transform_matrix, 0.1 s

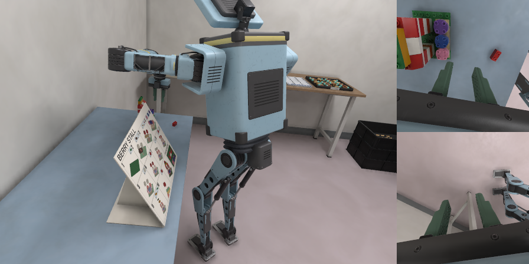R 426 -314 183, 1 0 -100, -99 -11 -1, 44. L 391 232 151, 0 1 -100, -75 -66 -1, 34. Base. Camera -782 910 681, 67 -57 -47, -61 -79 9
right matrix: 0.114 -0.993 0.009 0.426 -0.993 -0.114 -0.001 -0.314 0.002 -0.009 -1.000 0.183; gripper: 0.044
left matrix: 0.665 -0.747 0.004 0.391 -0.747 -0.665 0.007 0.232 -0.003 -0.008 -1.000 0.151; gripper: 0.034
base: 0.000 0.000 0.000

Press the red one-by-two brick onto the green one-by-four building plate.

left matrix: 0.607 -0.794 0.000 0.358 -0.794 -0.607 0.002 0.205 -0.002 -0.001 -1.000 0.121
